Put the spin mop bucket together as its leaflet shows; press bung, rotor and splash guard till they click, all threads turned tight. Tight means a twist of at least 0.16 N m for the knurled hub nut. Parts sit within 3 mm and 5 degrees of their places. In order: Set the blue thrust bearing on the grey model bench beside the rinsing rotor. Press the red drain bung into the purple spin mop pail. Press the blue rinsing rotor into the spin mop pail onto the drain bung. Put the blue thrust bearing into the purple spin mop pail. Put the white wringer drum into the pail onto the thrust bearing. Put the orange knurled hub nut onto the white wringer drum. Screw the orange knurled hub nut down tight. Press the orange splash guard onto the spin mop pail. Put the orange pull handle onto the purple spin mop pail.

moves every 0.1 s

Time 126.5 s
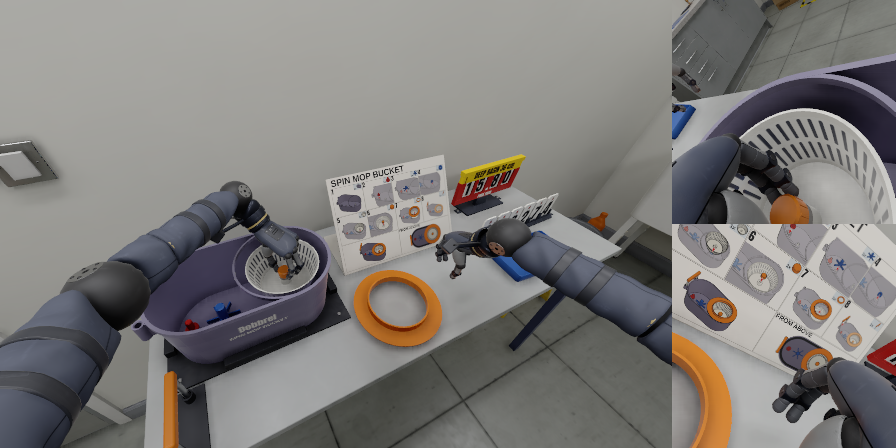C540 R572636371500600500484500599043t515517624i524576626m506575625r490540565l479539559e621584279 L465637366501600500407501536025t515474624i524435625m506433625r490458556l478458551e422577305

L500500500500497500500t500501500i500499500m500499500r500501500
L500501500500482500500t500502500i500498500m499498500r500501500
L500501500500465501500t500503500i500497500m500497500
L499500500500456500500t501503500i500496500m500496500
L500499500500454499500t501502500e456502476
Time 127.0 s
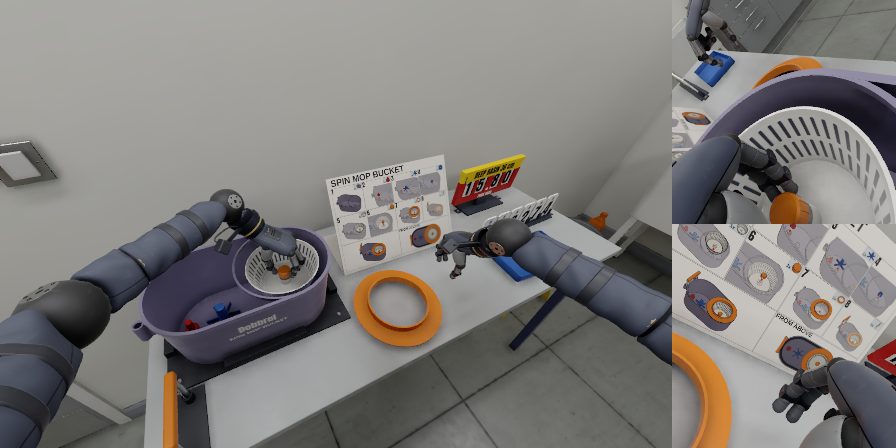C540 R572636370500600500484500599043t515517624i524576626m506575625r490540565l479539559e621584279 L465637367499600499400499493032t515478624i524431626m506430625r490458556l478458551e408581298

L501499499500456500500
L502499500500459500500i500498500m500498500l500500501
L502500500500462499500i500497500r500502503l500501501
L501500500500463499500t500501500r500501506l501502505e490500493
L500500500500463500500r500501505l501501503
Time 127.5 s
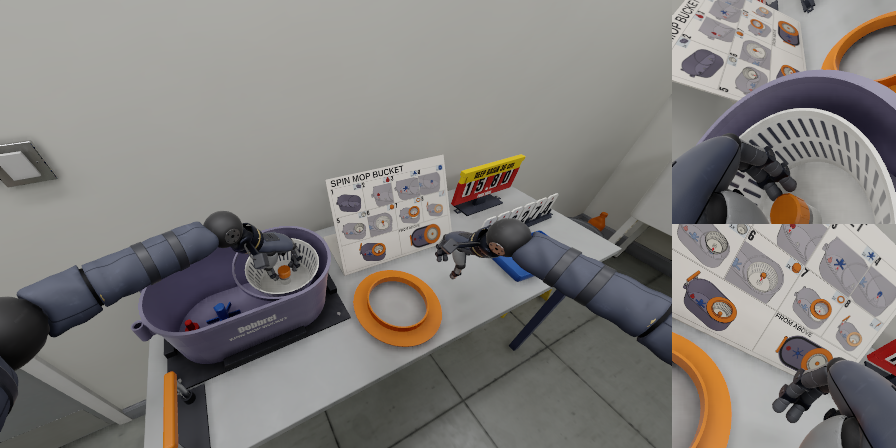C540 R572636370500600500484500599043t515517624i524576626m506575625r490540565l479539559e621584279 L465637366500600499432500427037t515479624i524427626m506427625r490460559l478459553e395579291

L500500500500462500500r500500503l501501505
L500500501500459500500r500500502l500501504
L500500501500455500500r500500502
L500499501500452500500r500500502l500501502
L500500501500449501500r500500502
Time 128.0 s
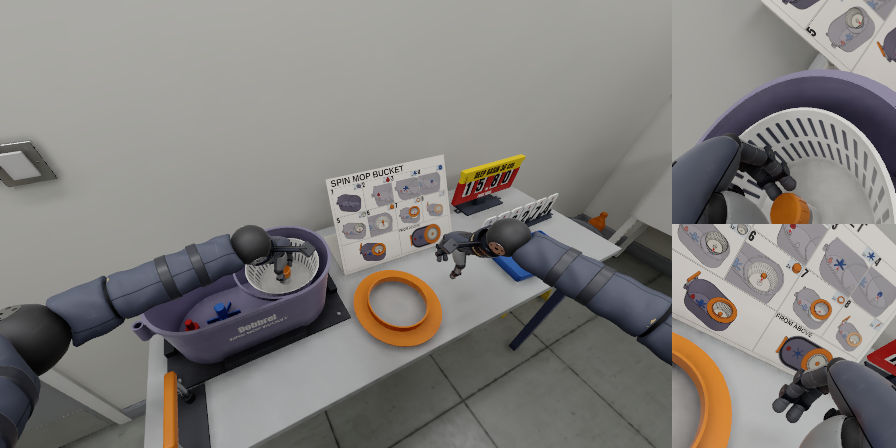C540 R572636371500600500484500599043t515517624i524576626m506575625r490540565l479539559e621584279 L465637366501600500503499400037t515479624i524426626m506427625r490460564l478461559e401584293

L500500501500448501500m501500500r500500502l501500501e540509518
L500501501499448501500r500500502
L500500501499448501500
L500500499499448501500
L499500499499448501500e551500512
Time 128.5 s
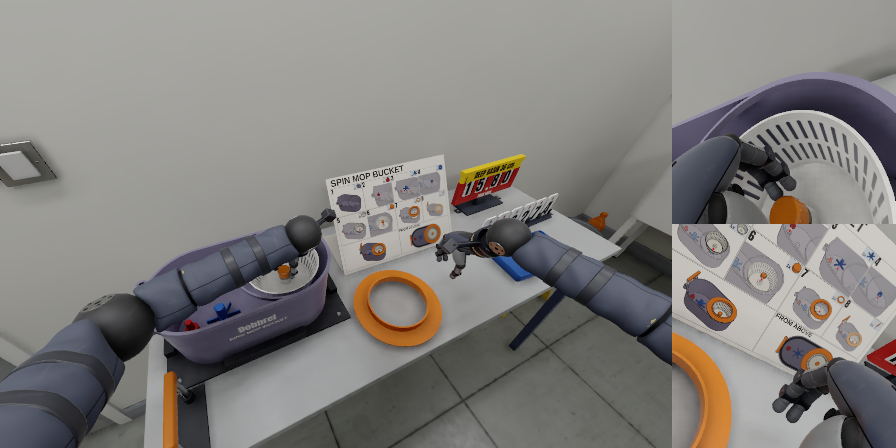C540 R572636370500600500484500599043t515517624i524576626m506575625r490540565l479539559e621584279 L465636367501600501584500446037t515479624i524426626m507427625r490460566l479461560e424589301

L500501499499449500500
L500500499499464500500
L500500498499485501500
L499500499
L500500500500500500500
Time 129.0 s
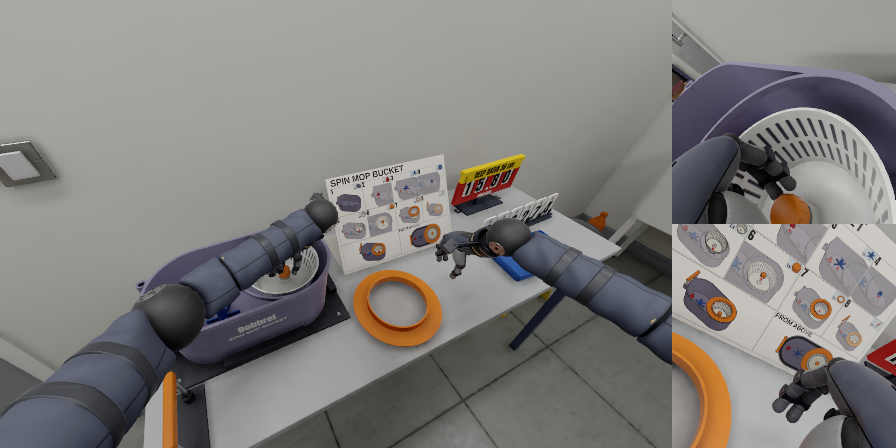C540 R572636370500600500484500599043t515517624i524576626m506575625r490540565l479539559e621584279 L465637367500600500600500495037t515479624i524426626m507427625r490460566l479461560e439588304

L500500500
Lt500499500i500503500m500502500
Lt500496500i500506500m500505500
Li500506500m500505500
Lt500496501i500507500m500505500
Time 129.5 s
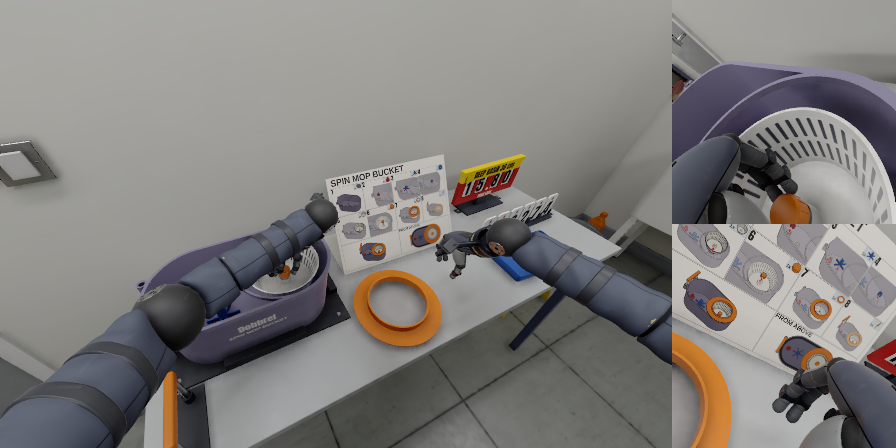C540 R572636370500600500484500599043t515517624i524576626m506575625r490540565l479539559e621584279 L465637367500600500600500495030t516476624i524431626m507431625r490460566l479461560e440588304

Lt499497501i500507500m500505500
Lt499501500i500507500m500506500
Lt500497499i500503499m500501499
Lt501491497i499504498m499502498r500500498l500500499
Lt501486497i499505498m499504498r500500497l500500497
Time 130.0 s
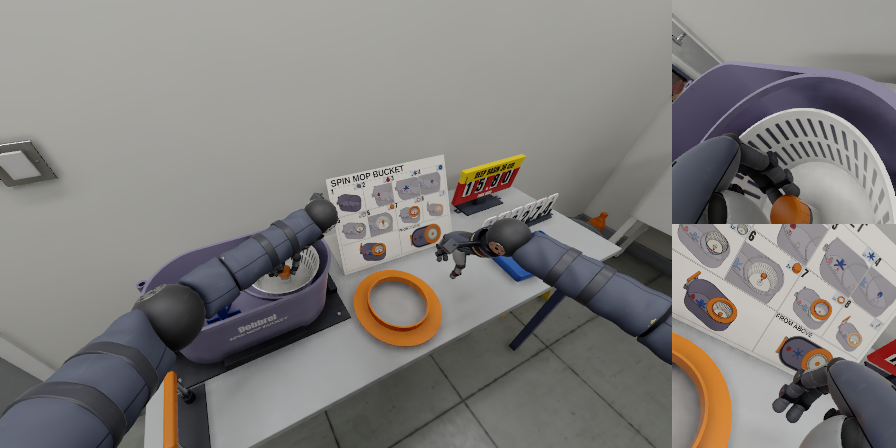C540 R572636370500600500484500599043t515517624i524576626m506575625r490540565l479539559e621584279 L465637367500600500600500495026t515475624i524435626m506434625r490460565l479461559e440588304

L501499500500515500500l501500497
L500499501500536500500i499507498m500505498r500500497e463502494
L499499500501548500500m500506498r500500497l501499497
L499499500500551499500
L500499500500551500500r500500497l500500498e450493488
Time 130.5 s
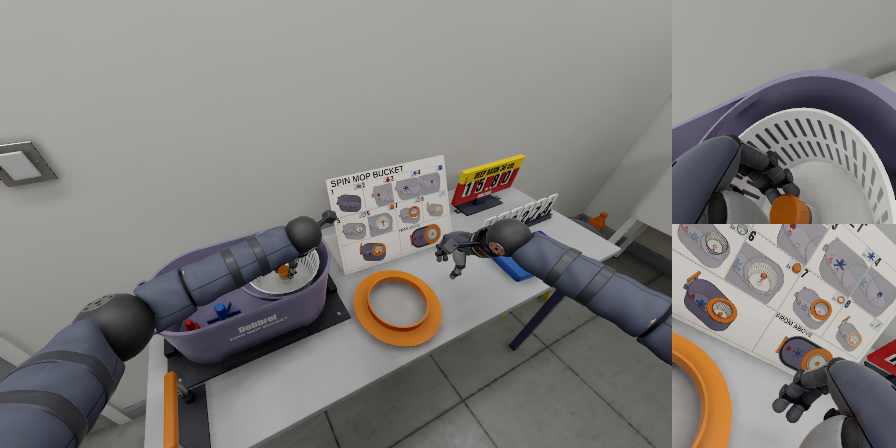C540 R572636371500600500484500599043t515517624i524576626m506575625r490540565l479539559e621584279 L465637367500600499571499429024t516474624i524435626m506434625r490460561l479460555e422589300

L500499500500551500500r500499497l500500498
L500499500500552499500
L500499500500552499500e460489484
L499499500501551499500r500499498l500499498
L500500500501549499500
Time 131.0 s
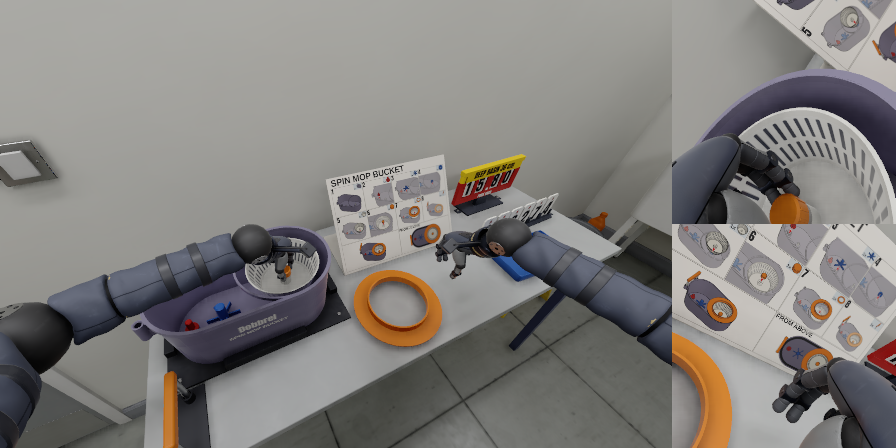C540 R572636370500600500484500599043t515517624i524576626m506575625r490540565l479539559e621584279 L466637367500600499483499401024t516474624i524435626m506434625r490459557l479460552e400583293

L500500500500546499500e482481495
L499500500500541499500t499489497r499499499l500499499
L499499500500537499500
L499499500500536499500
L500499501500537499500
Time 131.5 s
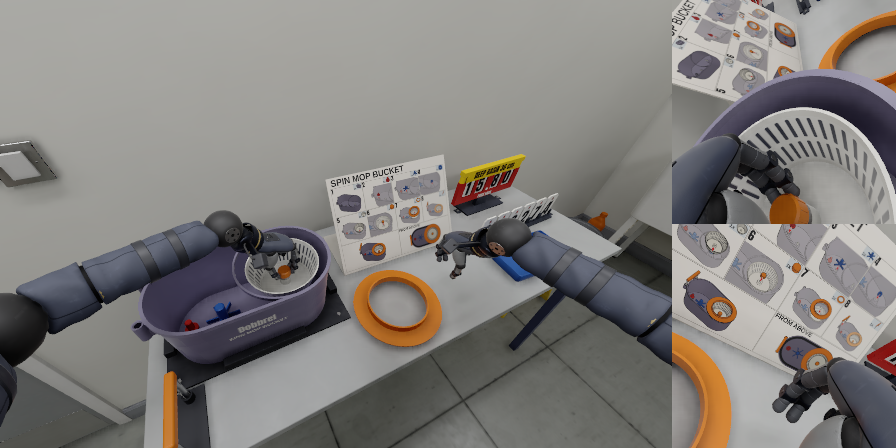C540 R572636370500600500484500599043t515517624i524576626m506575625r490540565l479539559e621584279 L465637366500600499421499439024t516474624i524435626m506434625r490458556l478458551e396577292

L500499500501538500500
L499500500501541500500
L499500501500545500500
L500499500500546500500
L500500500500546500500
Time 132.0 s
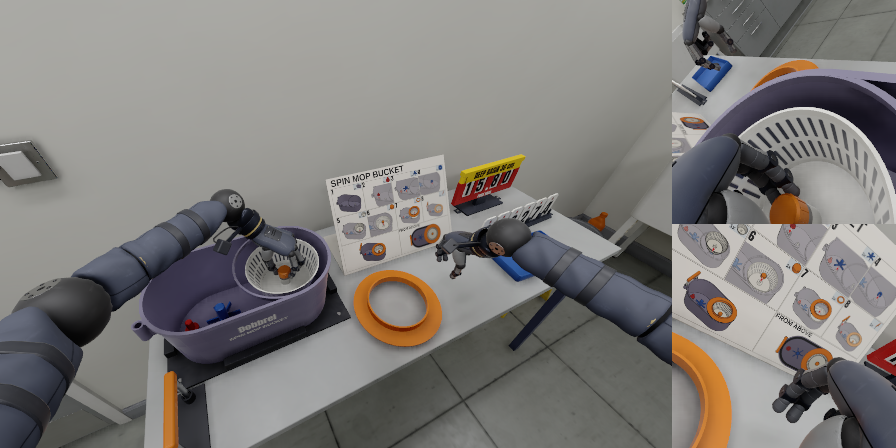C540 R572636371500600500484500599043t515517624i524576626m506575625r490540565l479539559e621584279 L465637367500600500401500513024t516474624i524435626m506434625r490458556l478458551e411579300

L500499500500536500500
L500499500500518500500
hold
hold
Lt499492499i499505499m500504499r500499500
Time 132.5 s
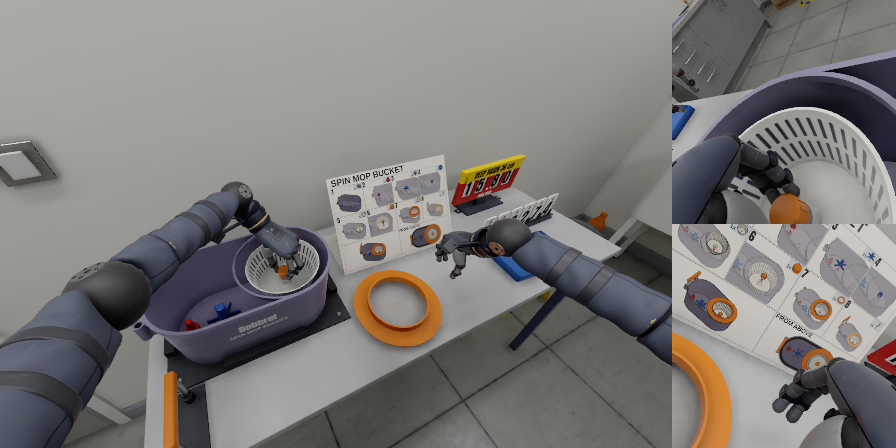C540 R572636371500600500484500599043t515517624i524576626m506575625r490540565l479539559e621584279 L465637367501600500407501537024t516474624i524435626m506434625r490458556l478458551e423577305

L500499500499496501500t500497500i500502500m500501500
L500499500500480501500t500501500i500499500m500499500r500501500e471502491
L499499500500464500500t500502500i500498500m500498500r500501500
L499500499500456499500t500503500i500497500m500496500
L499500500500454499500t501504500i500496500m500496500
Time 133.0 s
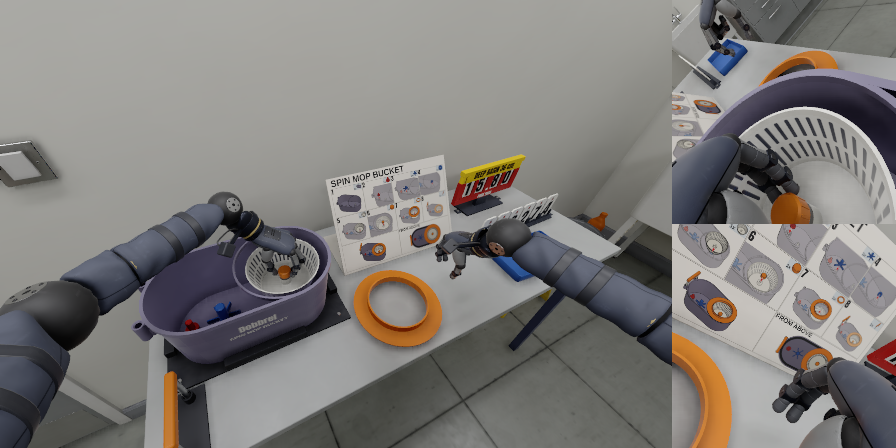C540 R573636371500600500484500599043t515517624i524576626m506575625r490540565l479539559e622584279 L465637367500600500401500484031t516477625i525432626m506431626r490458556l478458551e408579299

L500500500500457500500t500503500i499493500m500495500r500500503l500501503e466494482
L501499500500461500500i499495500r500501503
L502499500500463500500t499500500r500501507l501502506
L501500500500463499500l501501503e490499493
L500500500500463499500
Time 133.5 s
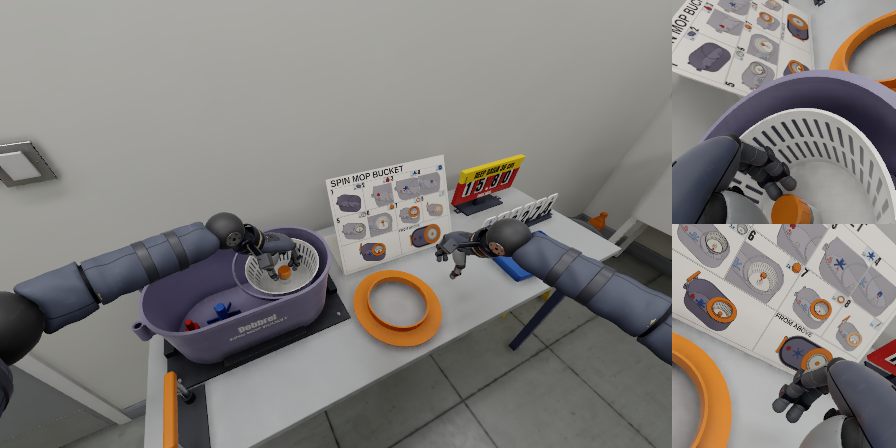C540 R572636371500600500484500599043t515517624i524576626m506575625r490540565l479539559e621584279 L465637367500600500436500423038t515480625i524426626m506426626r490460563l479460556e395576292

L500501500500463500500r500500502l500500502
L500500501500459500500r500500502
L501499501500455500500r500500502
L500499501500452500500r500500502l500500502
L500500501500450501500e531511515
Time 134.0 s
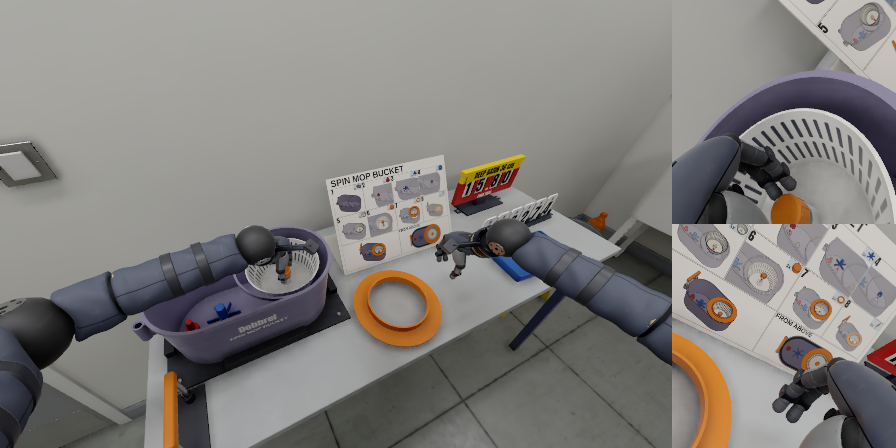C540 R572636371500600500484500599043t515517624i524576626m506575625r490540565l479539559e621584279 L465637367501600500511500401038t515479625i524426626m506426626r490460566l478461559e401582294

L500500501500449501500l501500501
L500500501499449501500
L500501500499449500500e547507516
L500501499499449501500
L499500500499449501500
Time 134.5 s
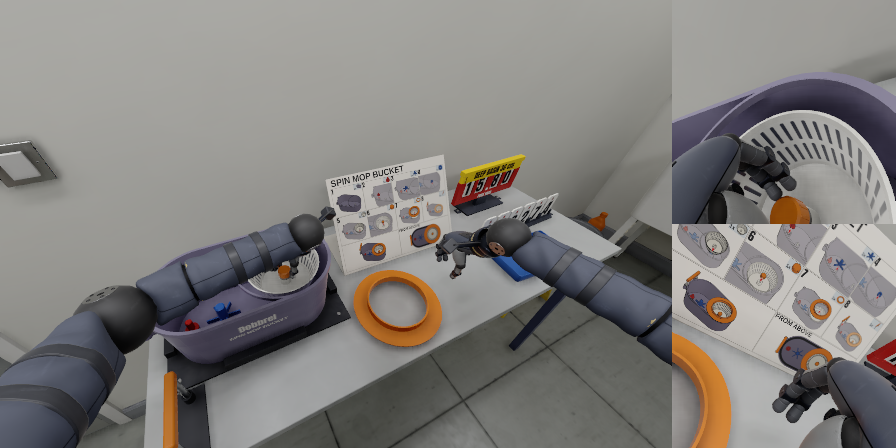C540 R572636371500600500484500599043t515517624i524576626m506575625r490540565l479539559e621584279 L465637367501600501587500451038t515479625i524426626m506426626r490460566l479461559e423586302

L500501499499449500500
L500501499499450500500e551491510
L500501498498452501500e548478510
L500499499499466501500
L500499499500485500500
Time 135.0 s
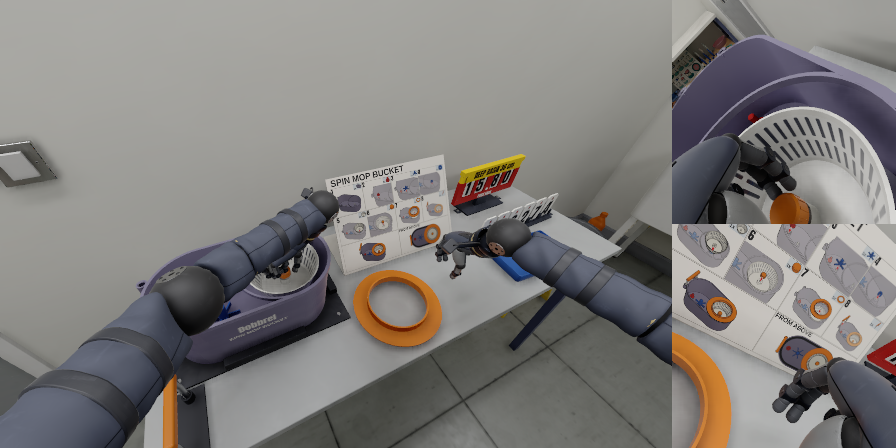C540 R572636370500600500484500599043t515517624i524576626m506575625r490540565l479539559e621584279 L465637367500600499596500526038t515479625i524426626m506426626r490460566l479461559e447581306

hold
hold
hold
hold
Lt500495500i500507500m500506500
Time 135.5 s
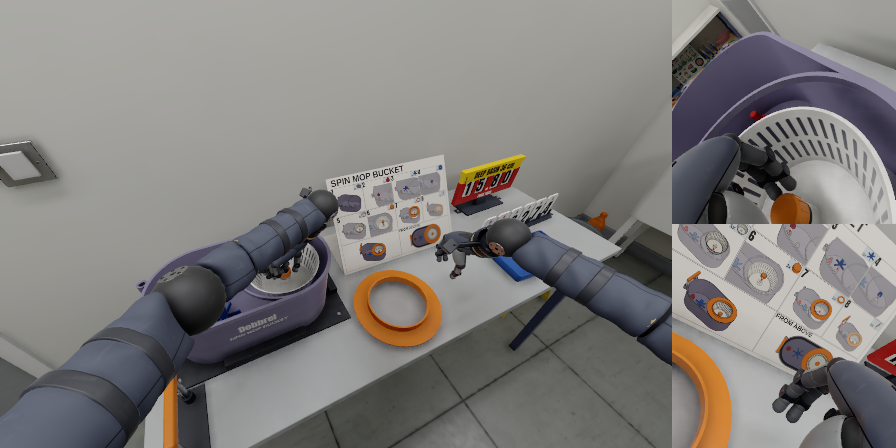C540 R572636370500600500484500599043t515517624i524576626m506575625r490540565l479539559e621584279 L465637367501600500596500527038t515479625i524426626m506426626r490460566l479461559e448581306

hold
Lt500495500i500508500m500506500
Lt500495500i500508500m500506500
Lt500500499i500503499m500506499
Lt500496499i499504499m500502499r500500499
L500500500t501491498i499505498m500503498r500500497l500500498
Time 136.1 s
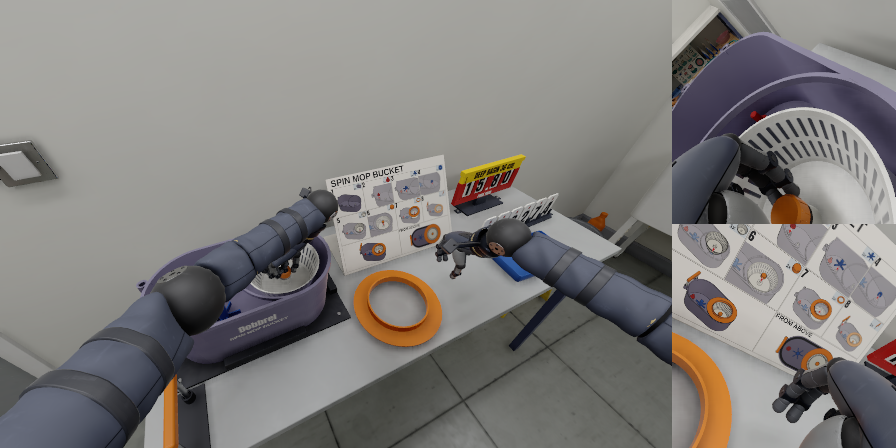C540 R572636371500600500484500599043t515517624i524576626m506575625r490540565l479539559e621584279 L465637367500600499596500527027t515476624i524435626m506434626r490460566l479461559e448581307

Lt501487497i499506498m500504498
L500499500500506500500t501489497r500500497l501500497e491497501
L500499501501524501500r500500497e472497502
L500499501501541501500t500490498r500500497l501499498
L500499499500548500500t500489498i499507498r500500497l500500498
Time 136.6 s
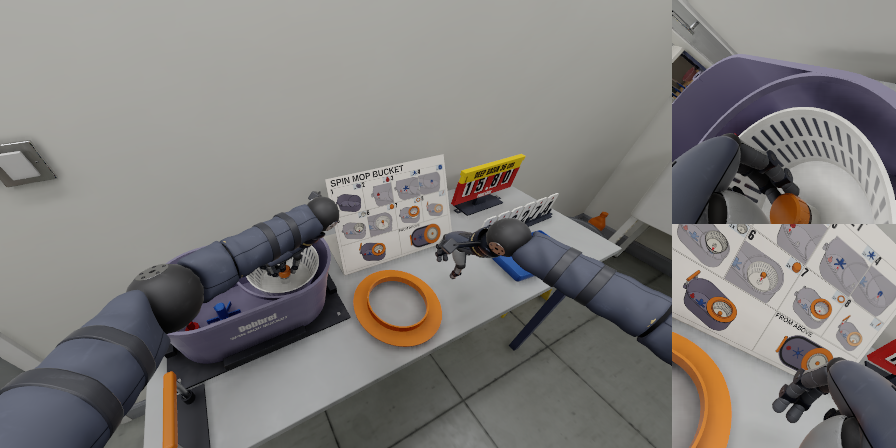C540 R572636370500600500484500599043t515517624i524576626m506575625r490540565l479539559e621584279 L465637367499600500600501494025t516474624i524435626m506433625r490460562l479460556e437580306

L500499499500549500500m500505498r500500497l500500498e452496494
L500499499500549500500l500500498
L500499499499549500500r500499497l500499498
L500499499499549500500
L500499499500549499500
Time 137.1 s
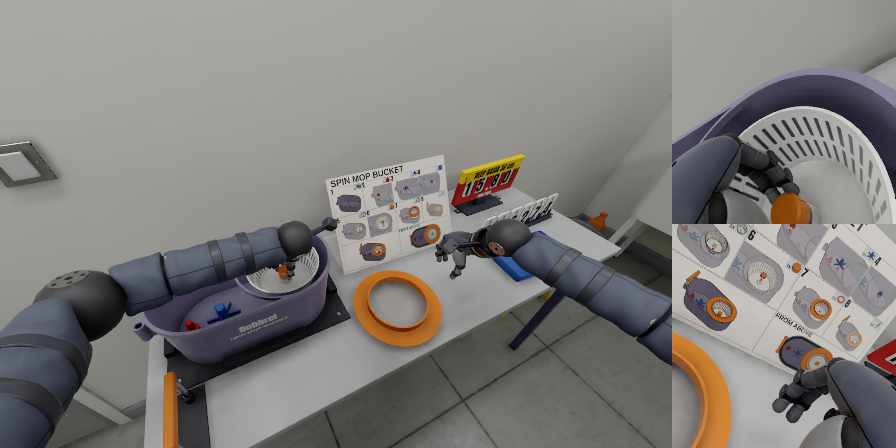C540 R572636370500600500484500599043t515517624i524576626m506575625r490540565l479539559e621584279 L465637367499600499556500417025t516474624i524434626m506433625r490459558l479459552e413578301

L500499499500549499500r500499499l500499499
L500499499500548499500e465489484
L500500499500548499500
L500499499500543499500i498508498r499499499l500500499
L500499500501525499500
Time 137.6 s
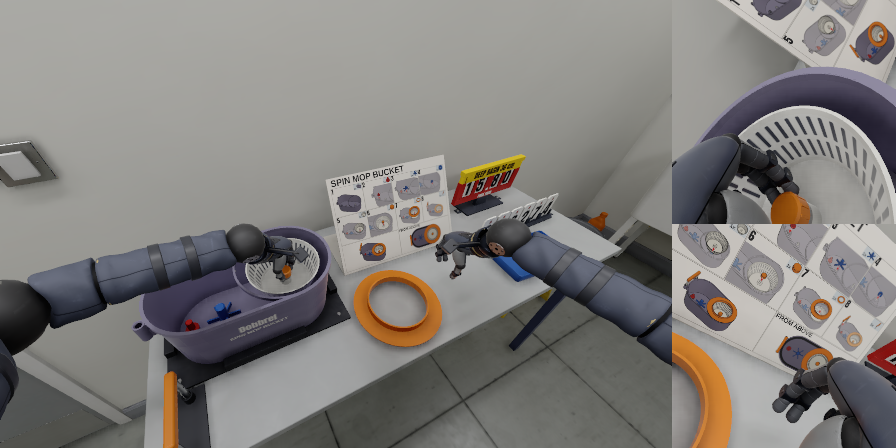C540 R572636370500600500484500599043t515517624i524576626m506575625r490540565l479539559e621584279 L465637366499600499472499404025t518473624i524434626m506434625r490458557l478458551e397573294

Lt496490498i499509498
L500499501
Lt494490497
L500499500500505500500t494485495i499511497m501505498
L500500499499519500500t495476491i498515495m500509496l501500501
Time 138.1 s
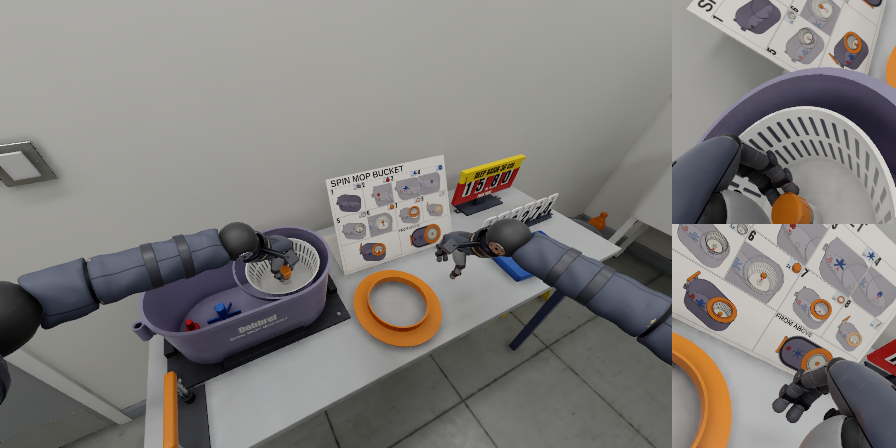C540 R572636370500600500484500599043t515517624i524576626m506575625r490540565l479539559e621584279 L465637366500600500463500407024t519474624i524434626m506435625r490458556l478458551e395573294

L500500499499531500500t496473490i498516494m500511495e497487501
L499499500500534500500i498517495
L499499500501532500500t495475491
L500499500501521499500t493475491l500500499e502502501
L500499499
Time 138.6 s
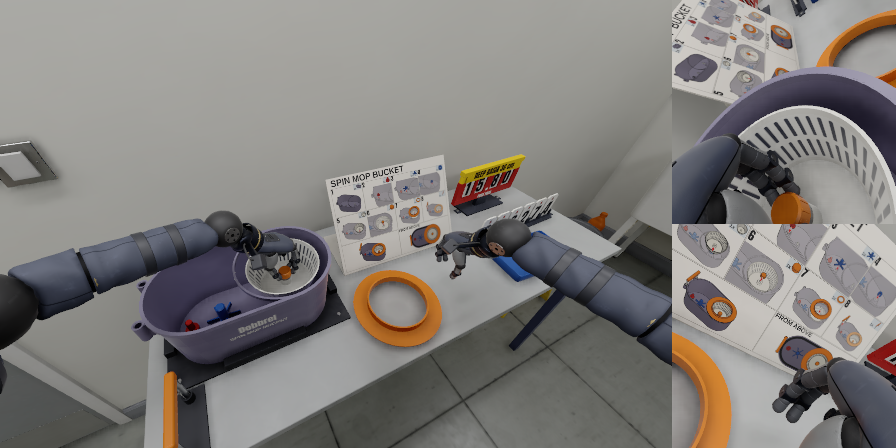C540 R572636370500600500484500599043t515517624i524576626m506575625r490540565l479539559e621584279 L465637367500600500423500437022t522472624i525435626m505436624r490458556l478458551e395570294

Lt490475491r500499499
hold
R499500499t500504500i500496500m500497500 Lt494480494i497513496m501508497
R492502490500498500500t500512500i500488500m500489500 Lt496492498i499505499m500503499r500501500
R483504479500494500500t500505499i500497499m500498499 L499498500t500501500i500499500m500499500
